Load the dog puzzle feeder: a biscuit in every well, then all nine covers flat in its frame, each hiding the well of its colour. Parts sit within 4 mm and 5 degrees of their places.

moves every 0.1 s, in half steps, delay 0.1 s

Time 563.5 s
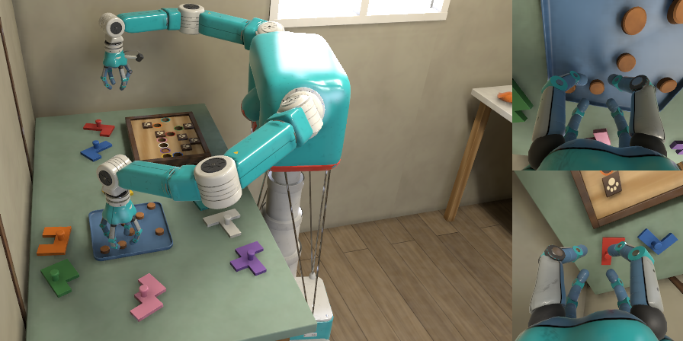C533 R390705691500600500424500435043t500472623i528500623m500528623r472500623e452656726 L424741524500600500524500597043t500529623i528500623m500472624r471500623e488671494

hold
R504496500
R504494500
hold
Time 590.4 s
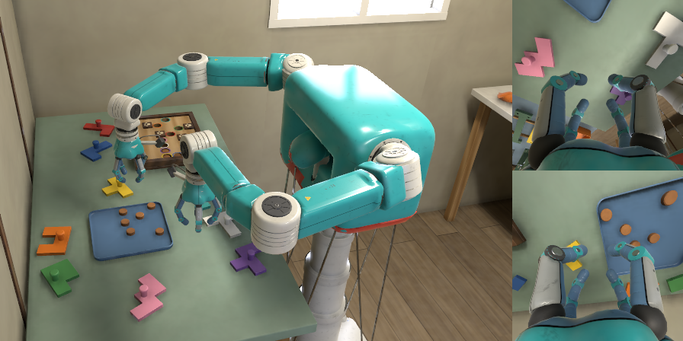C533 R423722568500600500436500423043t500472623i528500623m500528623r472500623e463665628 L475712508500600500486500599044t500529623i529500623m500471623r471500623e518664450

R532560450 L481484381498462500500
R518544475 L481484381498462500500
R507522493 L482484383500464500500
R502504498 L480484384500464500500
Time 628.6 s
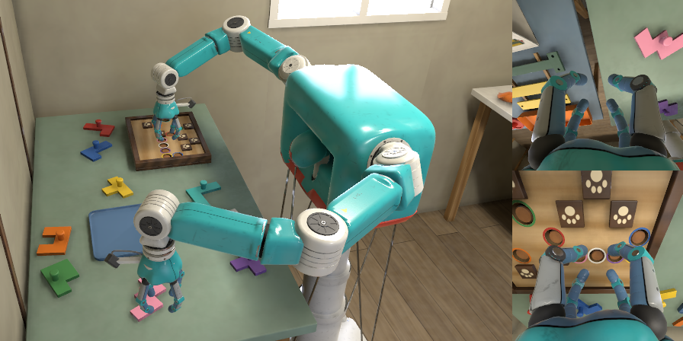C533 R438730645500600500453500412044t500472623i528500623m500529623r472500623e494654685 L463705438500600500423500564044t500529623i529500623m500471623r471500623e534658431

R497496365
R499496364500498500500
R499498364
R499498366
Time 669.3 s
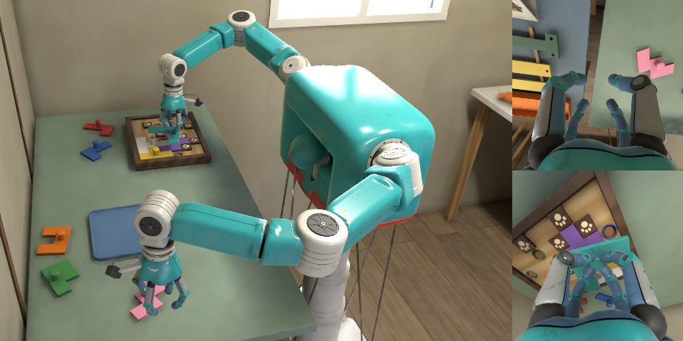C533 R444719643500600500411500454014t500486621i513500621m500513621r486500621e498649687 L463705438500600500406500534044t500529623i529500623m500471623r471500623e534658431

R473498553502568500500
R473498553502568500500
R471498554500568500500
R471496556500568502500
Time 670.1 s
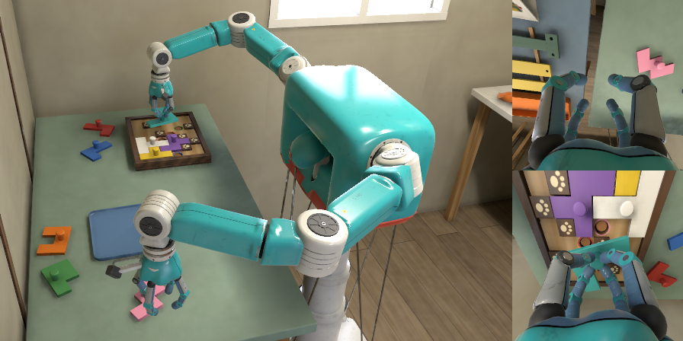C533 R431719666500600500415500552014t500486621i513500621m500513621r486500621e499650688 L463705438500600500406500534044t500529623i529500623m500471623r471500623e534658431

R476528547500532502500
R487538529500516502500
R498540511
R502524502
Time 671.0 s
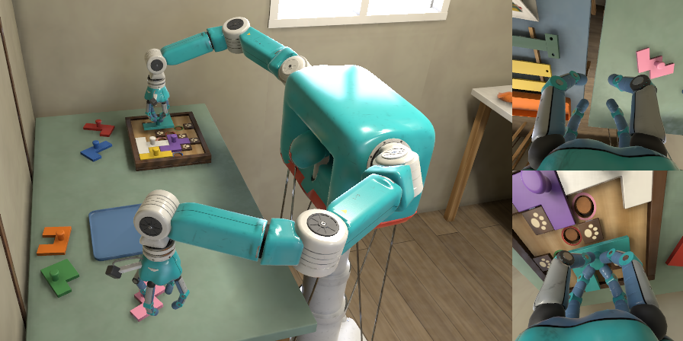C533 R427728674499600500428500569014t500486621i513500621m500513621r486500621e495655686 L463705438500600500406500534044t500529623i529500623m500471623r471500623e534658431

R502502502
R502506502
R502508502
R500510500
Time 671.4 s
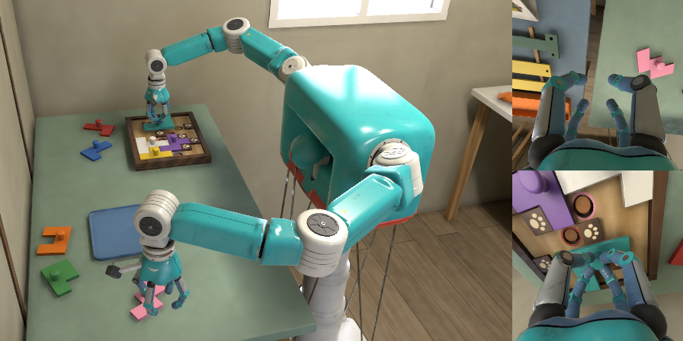C533 R427729675499600500429500570014t500486621i513500621m500513621r486500621e495655686 L463705438500600500406500534044t500529623i529500623m500471623r471500623e534658431

R500508500
R502506500
R502502502
hold
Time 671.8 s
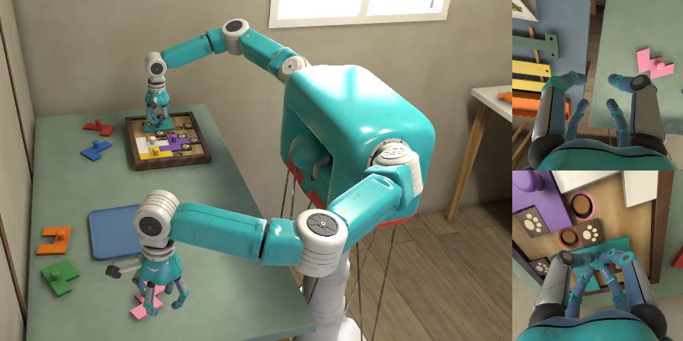C533 R427732675499600500429500570014t500486621i513500621m500513621r486500621e495656686 L463705438500600500406500534044t500529623i529500623m500471623r471500623e534658431

hold
hold
Rt500510495i485500492m500485492r515500492 L515498516500502500500
R502496500t500499500i499500500m500499500r501500500 L530498533500506500500
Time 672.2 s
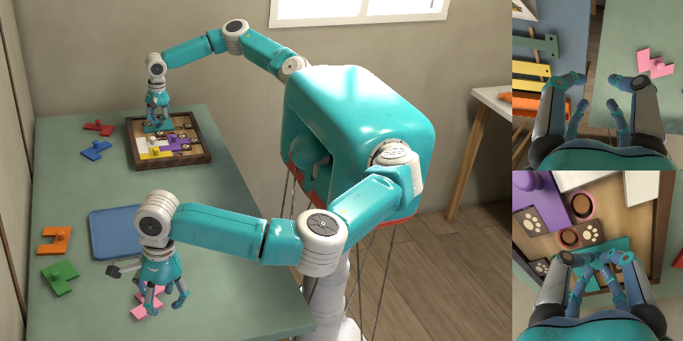C533 R427732675499600500429500570014t500486622i513500621m500513621r486500621e495656686 L463705438500600500406500534044t500529623i529500623m500471623r471500623e534658431

Rt500499500i501500500m500501500r499500500 L549498558500516500500
R502496500t500498500i502500500m500502500r498500500 L564498578500526500500
R502492500t500497499i503500499m500503499r497500499 L577498592500532500500
R500486500t500492500i509500500m500509500r492500500 L582496599502534500500
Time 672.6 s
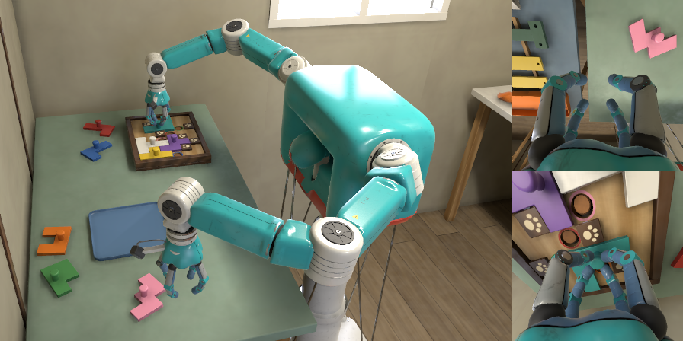C533 R427732675499600500429500570019t500483622i516500622m500516622r483500622e495656686 L474705452500600500412500547044t500529623i529500623m500471623r471500623e540658426

R500468502t500490501i511500501m500512501r489500501 L585498601502536500500
R502450500t500492501i510500501 L585498601502536500500
R505434495500496500500t500495501i506500501r494500501 L585498603502536498500
R509428484500486498500 L585498601500536498500
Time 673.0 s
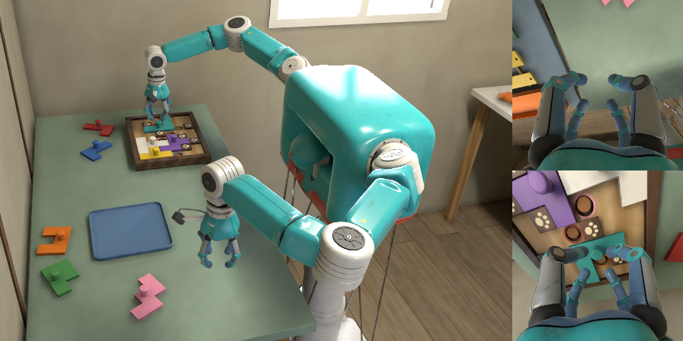C533 R427724674499600500429500570040t500473623i526500623m500526623r474500623e496653686 L492705473499600500428499569044t500529623i529500623m500471623r471500623e545659424

R520434464500466500500 L580498596500534498500
R533448443500448500500 L572498585502530498500
R541460430500440500500i501500500 L556496565502520500500
R545472423500438500500m500501500 L536496544500510500500
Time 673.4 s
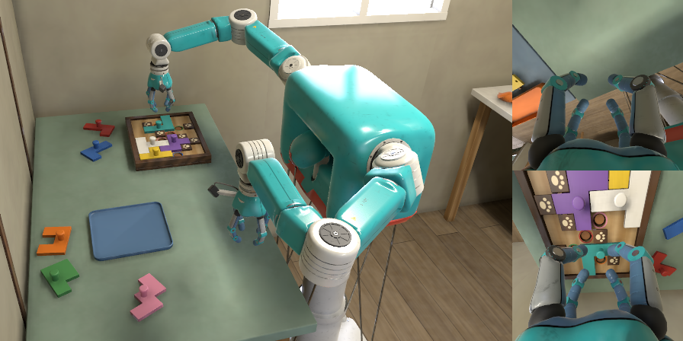C533 R432712665499600500412500547043t500472623i528500623m500528623r472500623e499648688 L508705493500600500446500584044t500529623i529500623m500471623r471500623e539660427

R547478421500436500500 L518498521
R547482421500436498500 L507498507
R547484419498436498500
R547484419498436500500
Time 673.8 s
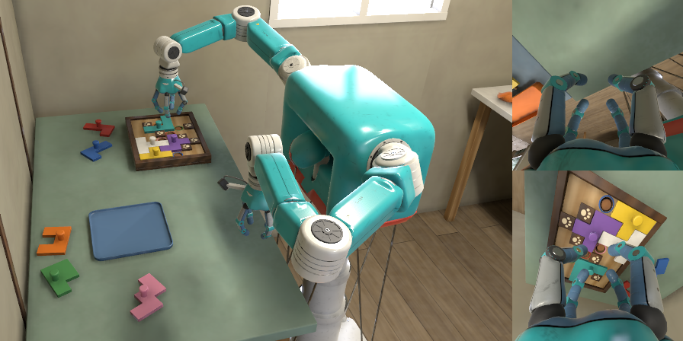C533 R442708648500600500400500501043t500472623i529500623m500529623r472500623e501645688 L512705497500600500448500585044t500529623i529500623m500471623r471500623e536660430

R545484421498438500500 L500498500
R542484426500442500500e480502487
R534488441500460500500e479500485
R525492457500480498500
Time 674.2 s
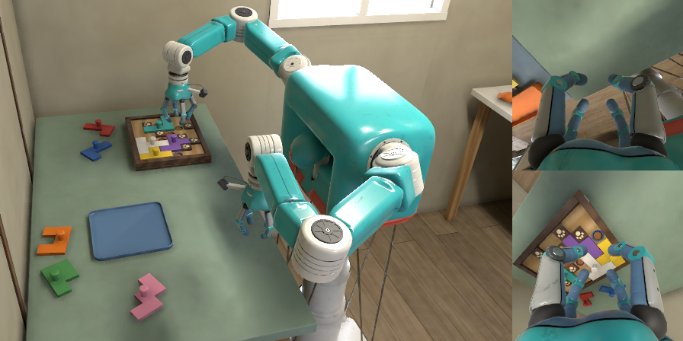C533 R451705631499600500409499458043t500472623i529500623m500529623r472500623e498645687 L512705497500600500448500585044t500529623i529500623m500471623r471500623e536660430

R515494479500492498500
hold
hold
hold
hold
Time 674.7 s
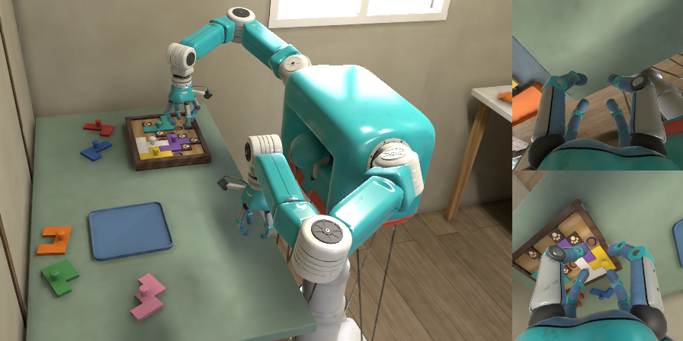C533 R454705628500600500412500453043t500472623i529500623m500529623r472500623e496645685 L512705497500600500448500585044t500529623i529500623m500471623r471500623e536660430

hold
R500498500
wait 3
B500500502
B500500509
B500500520
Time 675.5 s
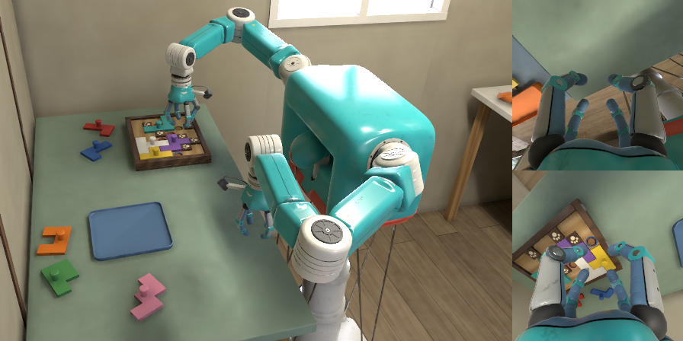C533 R454705628500600500412500453043t500472623i529500623m500529623r472500623e496646685 L511705497500600500448500585044t500529623i529500623m500471623r471500623e536660429

R502498500 B500500531
B500501540
R500498498 L502498500 B500502548
B500504556
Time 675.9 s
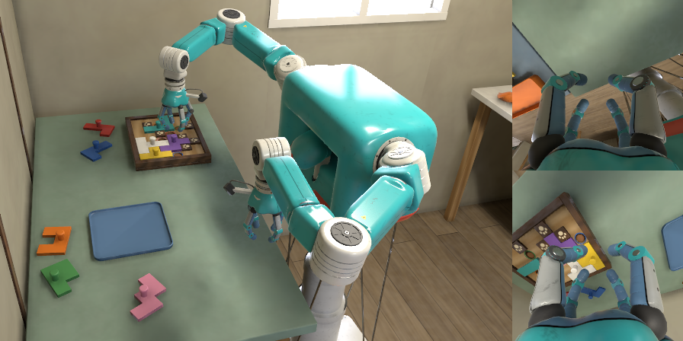C533 R449705619500600500416500446043t500472623i529500623m500529623r472500623e486646680 L517705493500600500441500581044t500529623i529500623m500471623r471500623e546660428

L502498498 B500505563
B500507568
B500509573
R500498498 B500510576
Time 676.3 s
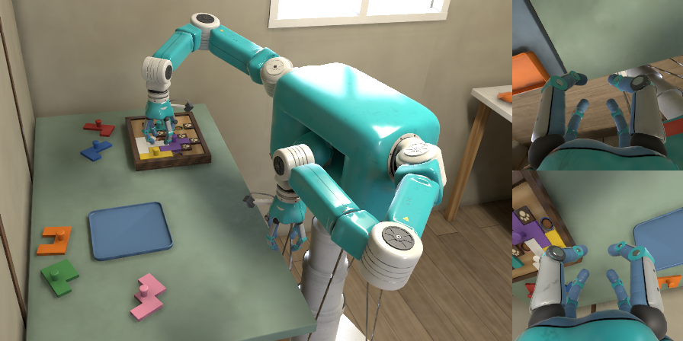C533 R439705597500600500427500432043t500472623i529500623m500529623r472500623e465646663 L529705485500600500428500569044t500529623i529500623m500471623r471500623e570660426

B500513580
B501515582
B502518582
R501498498 B503520579
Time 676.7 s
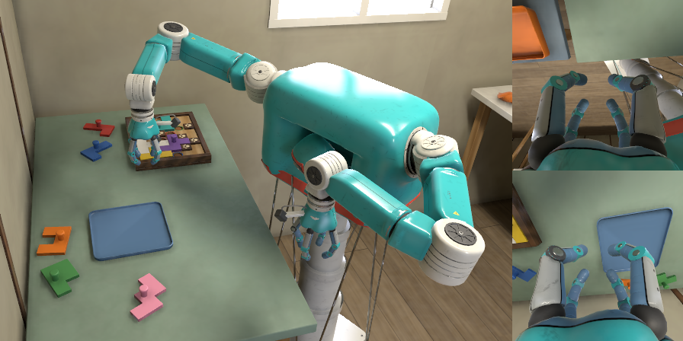C533 R433705567500600500444500417044t500472623i529500623m500529623r472500623e443646638 L546705479500600500414500551044t500529623i529500623m500471623r471500623e599660431

B504522574
B504524566
B503527555
B502529547
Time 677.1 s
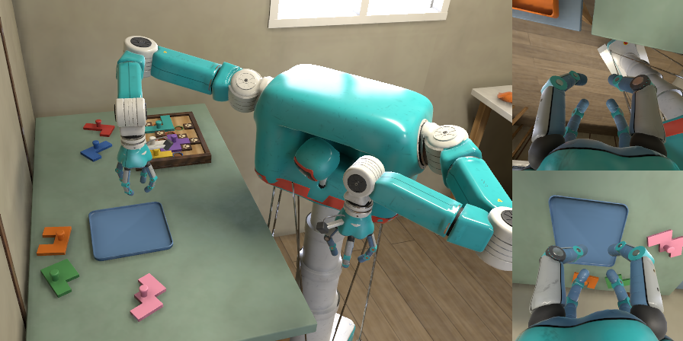C533 R433705533500600500466500406044t500472623i529500623m500529623r472500623e425646604 L564705476500600500404500528044t500529623i529500623m500471623r471500623e628660443

R499498504 B502531547
B502532541
B501534530
B501535519
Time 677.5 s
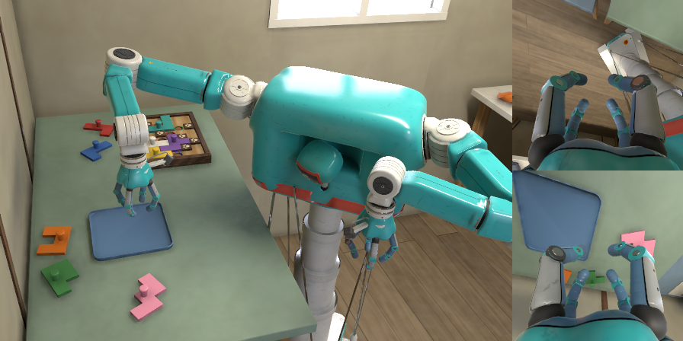C533 R437705513500600500481500402044t500472623i529500623m500529623r472500623e419646582 L576705475500600500401500514044t500529623i529500623m500471623r471500623e643660452

R499496507 B500536515
B498537504
L500498500 B488537502
B472536510
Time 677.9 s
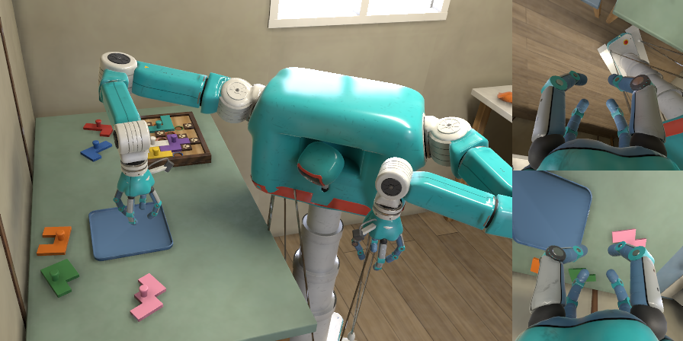C533 R438705508500600501484500401044t500472623i529500623m500529623r472500623e418646577 L578705475500600500401500511044t500529623i529500623m500471623r471500623e646660454

R504494511497500500500 B460532530
B457531533
R501498498 B462531534
B476531532
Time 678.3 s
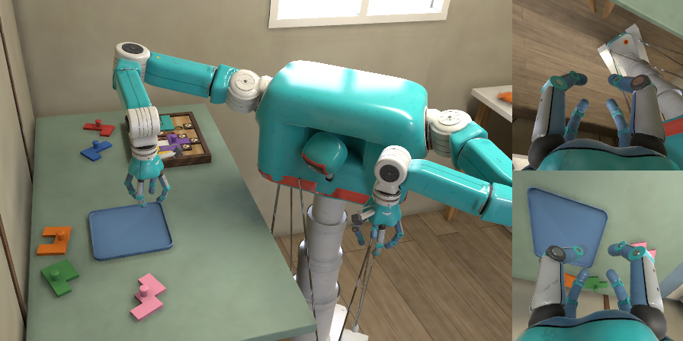C533 R443704526500600499481499402044t500472623i529500623m500529623r472500623e424645595 L581704489500600500401500513044t500529623i529500623m500471623r471500623e648660466

hold
hold
hold
R497496509
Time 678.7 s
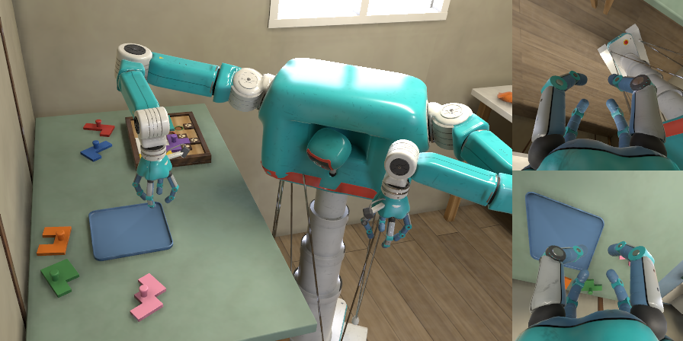C533 R447705523500600500487500401044t500472623i529500623m500529623r472500623e425646591 L587705493500600500400500508044t500529623i529500623m500471623r471500623e656660475

hold
hold
hold
hold
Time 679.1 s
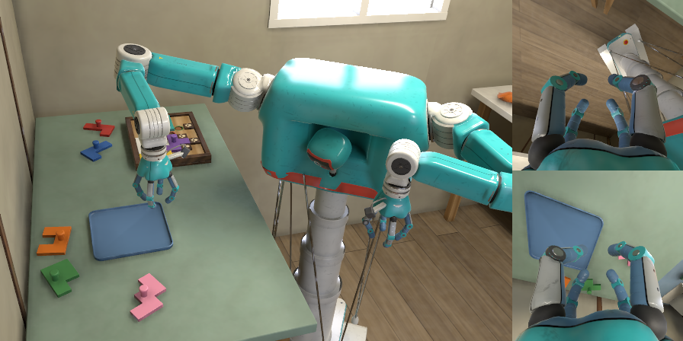C533 R447705523500600500487500401044t500472623i529500623m500529623r472500623e425646591 L588705494500600500400500507044t500529623i529500623m500471623r471500623e656660475

hold
hold
R482504502500512500500 B500500500
R460510503500526500500
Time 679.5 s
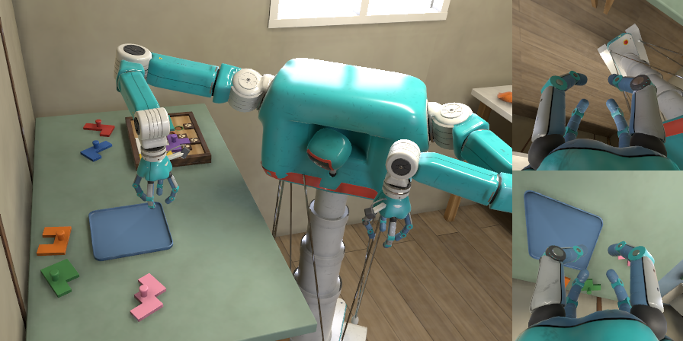C533 R447705523500600500487500401044t500472623i529500623m500529623r472500623e425646591 L588705494500600500400500507044t500529623i529500623m500471623r471500623e656660475

R448516505500546500500
R442516508500562500500
R441516509500570500500
R439518505500570500500
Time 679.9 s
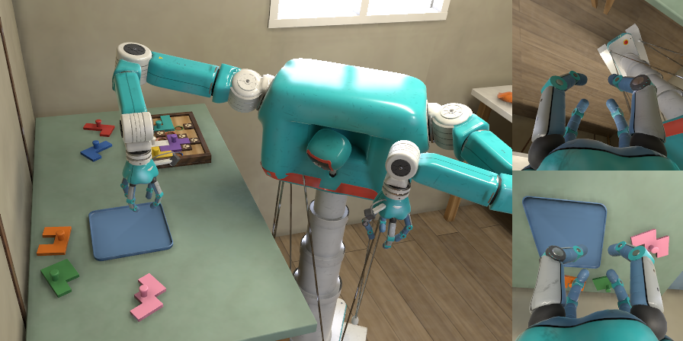C533 R437708524500600500456500410044t500472623i529500623m500529623r472500623e425646594 L587705494500600500400500507044t500529623i529500623m500471623r471500623e656660475

R439518502501570501500
R441516503501570501500
R441516506500570500500
R441518506499570501500
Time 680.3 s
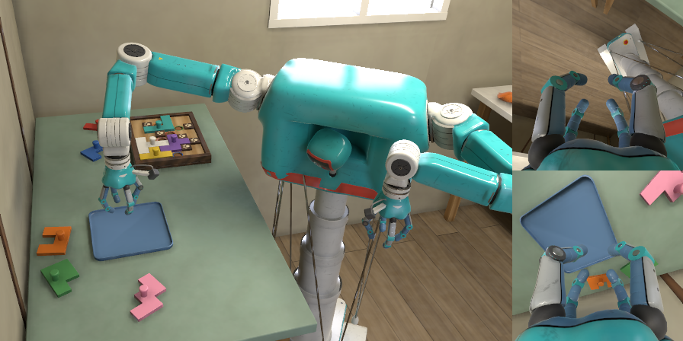C533 R424712524500600500417500445044t500472623i529500623m500529623r472500623e425647595 L587705494500600500400500508044t500529623i529500623m500471623r471500623e656660475

R441518506499570501500
R441518506501570501500
R439516505501570501500
R441516503500570500500
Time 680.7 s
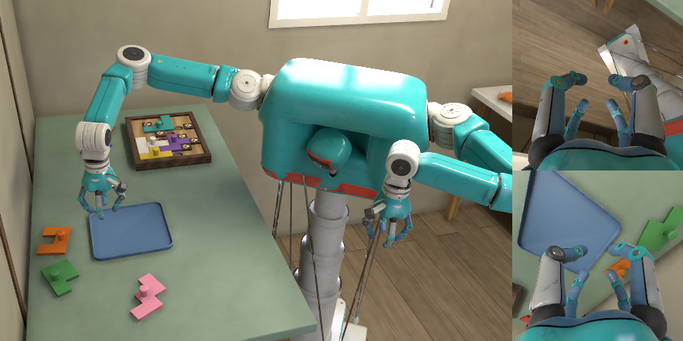C533 R411716525500600500400500494044t500472623i529500623m500529623r472500623e424649594 L587705494500600500400500507044t500529623i529500623m500471623r471500623e656660475

R441518503499570501500e498510484
R441518506500570503500
R442518505501570501500
R442522508500568500500
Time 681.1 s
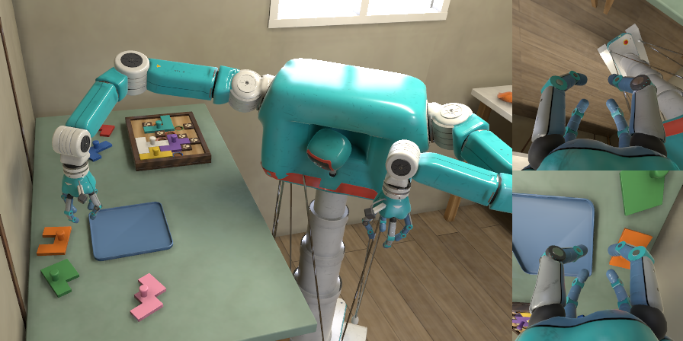C533 R398720526500600500411500545044t500472623i529500623m500529623r472500623e424652591 L587705494500600500400500507044t500529623i529500623m500471623r471500623e656660475

R443536506500556500500
R449548506500538503500
R469552503500520503500
R490546502
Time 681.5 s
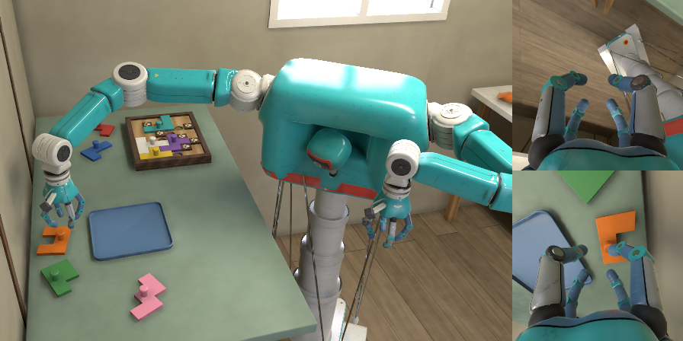C533 R385728527500600500437500578044t500472623i529500623m500529623r472500623e424658585 L587705494500600500400500507044t500529623i529500623m500471623r471500623e656660475

R499526501
hold
hold
hold
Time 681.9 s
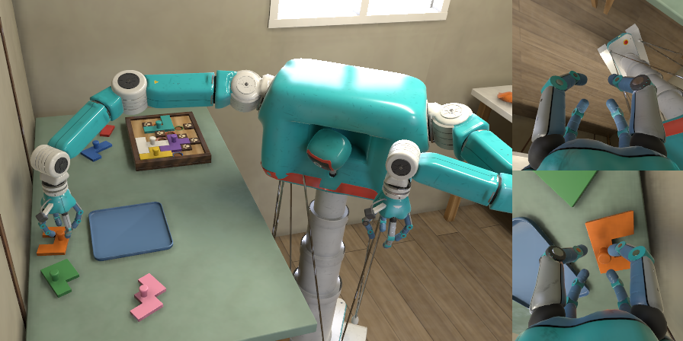C533 R384735527500600500439500579044t500472623i529500623m500529623r472500623e424662583 L587705494500600500400500507044t500529623i529500623m500471623r471500623e656660475

hold
R492508503t500504500i496500500m500497500r504500500
R482518504t500512500i488500500m500489500r512500500
R486518503t500512500m500489500
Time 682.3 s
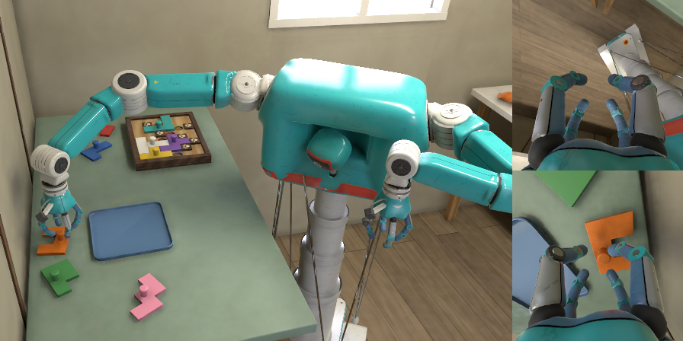C533 R383736527499600500439500579042t500473623i528500623m500528623r472500623e424663583 L588705494500600500400500507044t500529623i529500623m500471623r471500623e656660475

R494510500t500506500i489500500m500489500r510500500
Rt500504500i495500500m500495500
R501498501t500501500r502500500
Rt500507497i491500496m500492496r509500496
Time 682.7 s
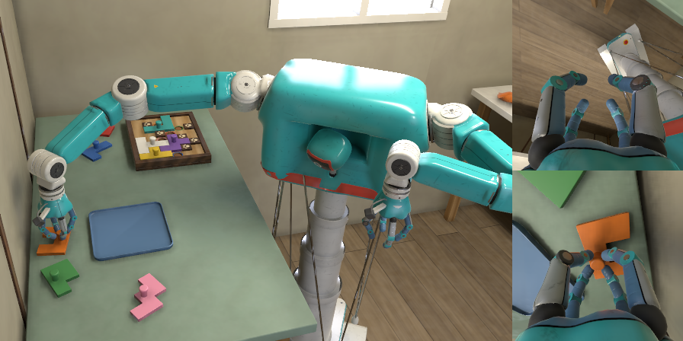C533 R381739527500600500439500579020t500483623i517500624m500517623r483500624e424665581 L588705494500600500400500507044t500529623i529500623m500471623r471500623e656660475

Rt500511494i484500491m500485492r516500491
Rt500512493i483500490m500484491r517500490
R501492501t500510494i485500491m500486492r515500491
R501474501i484500491m500486492r516500491
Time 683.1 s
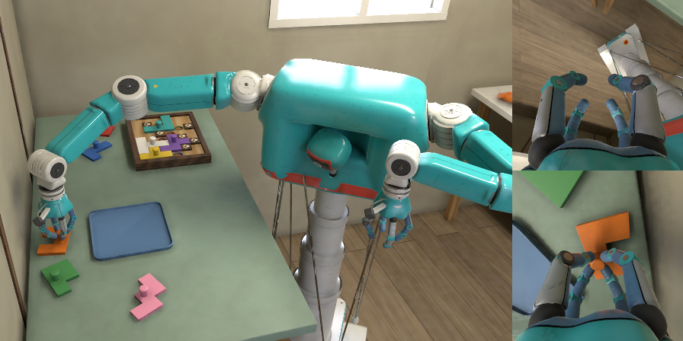C533 R381739527500600500439500579016t500485622i515500622m500515622r485500622e424665581 L587705494500600500400500507044t500529623i529500623m500471623r471500623e656660475

R500454500500498500500t500512494i483500490m500484491r518500490
R500434500500488500500t500514493i480500488m500482489r520500488
R500424500500474500500t500515492i479500487m500480488r521500487
R500432500499454499500r522500487
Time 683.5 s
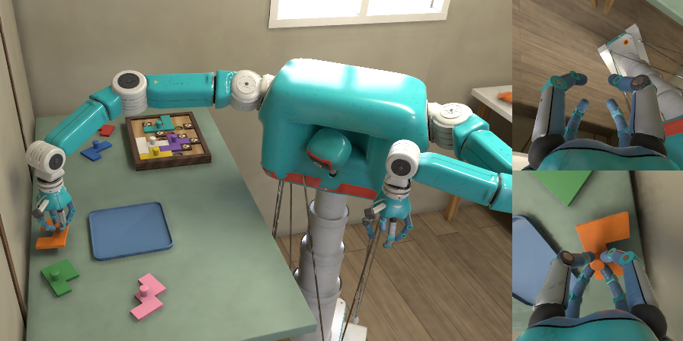C533 R381730527500600500436500577016t500486622i515500622m500515622r485500622e424661583 L587705494500600500400500507044t500529623i529500623m500471623r471500623e656660475

R503448500500438497500e503474506
R510458501500430500500
R520464503500430500500
R530472504500430500500
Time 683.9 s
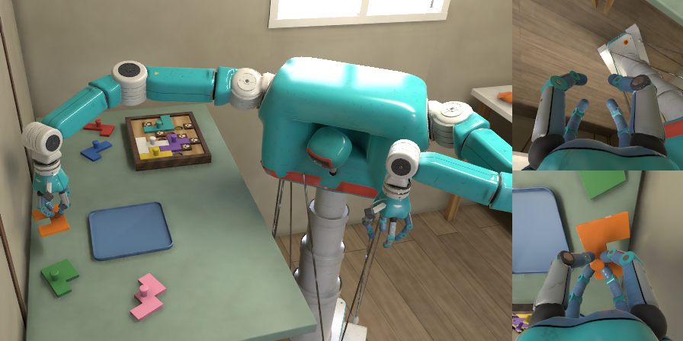C533 R382718527500600500410500544015t500486622i515500622m500515622r486500622e424655585 L587705494500600500400500507044t500529623i529500623m500471623r471500623e656659475

R535476501499430499500t500516491i477500486m500479487r523500486
R538484501499428499500
R541490501501428499500
R542492502500430500500
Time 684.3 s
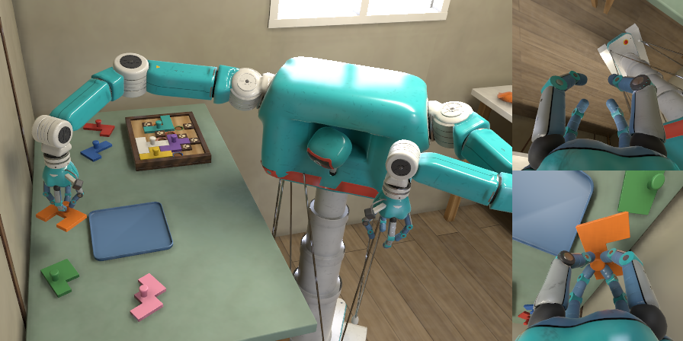C533 R389714527500600500400500493015t500486622i515500622m500515622r486500622e424652590 L587705494500600500400500507044t500529623i529500623m500471623r471500623e656660475

R542494502499430499500
R541496504499428499500
R541498501500428500500
R541496501500430500500
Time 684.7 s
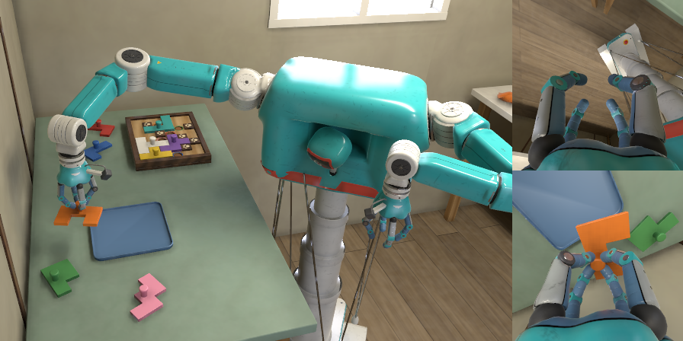C533 R398714527500600500418500443015t500486622i514500622m500515622r486500622e424649594 L587705494500600500400500507044t500529623i529500623m500471623r471500623e656659475

R542496502500430500500
R542496502499430499500
R541496501500428497500t500515491i478500486m500480488r522500486
R541498501501428499500
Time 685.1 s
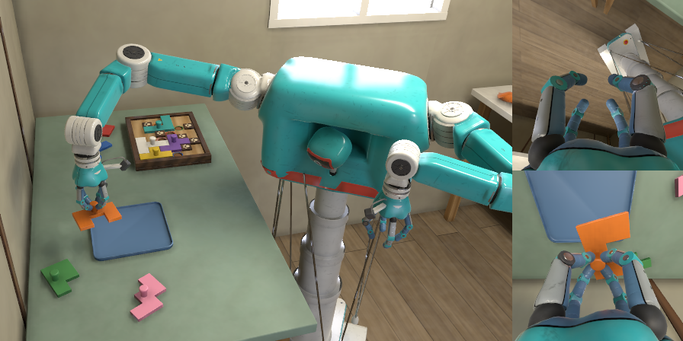C533 R407714527500600500458500409015t500486622i514500622m500515622r486500622e424648596 L587705494500600500400500507044t500529623i529500623m500471623r471500623e656659475

R542498502500432500500
R542496502500446500500
R542496502499462499500
R527498501499480499500e503490500
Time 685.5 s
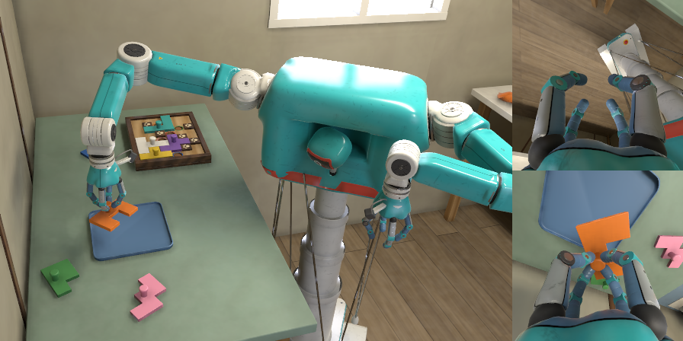C533 R416714527500600500506500400015t500486622i515500622m500515622r486500622e425647598 L587705494500600500400500507044t500529623i529500623m500471623r471500623e656659475

hold
R500496500500498500500
hold
hold
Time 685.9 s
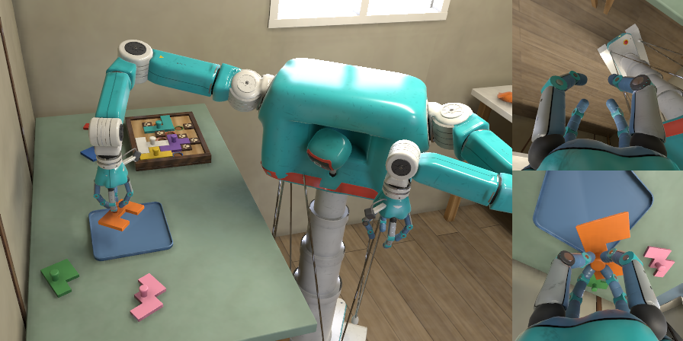C533 R420714527500600500515500401015t500486622i515500622m500515622r486500622e425646598 L587705494500600500400500507044t500529623i529500623m500471623r471500623e656660475

R501496501
B492500500
B478500500
B465500501
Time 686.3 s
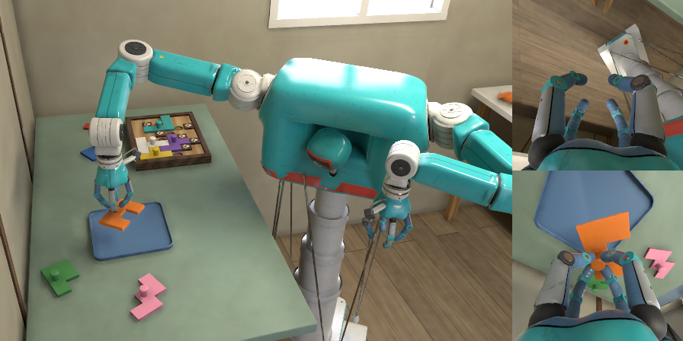C533 R420714529500600501515500401015t500486622i515500622m500515622r486500622e425646599 L588705495500600500400500508044t500529623i529500623m500471623r471500623e657660476

B454499503
B446499503
B442499502
B443499502
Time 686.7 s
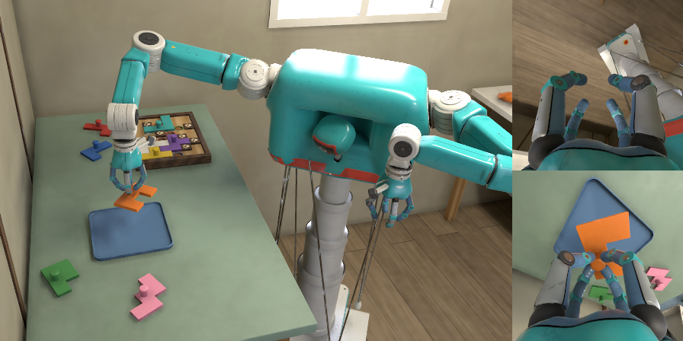C533 R426714550500600500515500401015t500486622i515500622m500515622r486500622e431646617 L594705516500600500400500508044t500529623i529500623m500471623r471500623e662660494

B448499502
B458500501
Rt500516491i477500486m500479488r523500486 B471500500
R499500496 B486500500
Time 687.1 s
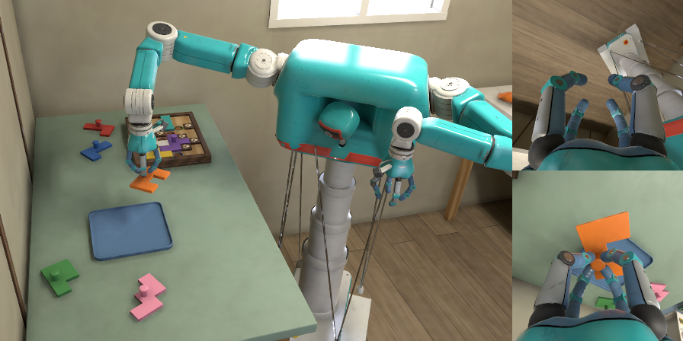C533 R432713569500600500515500401015t500486622i515500622m500515622r486500622e437646637 L600704536500600500400500507044t500529623i529500623m500471623r471500623e669660515

B496500496
B499500488
B500500477
R500496508 B501499466
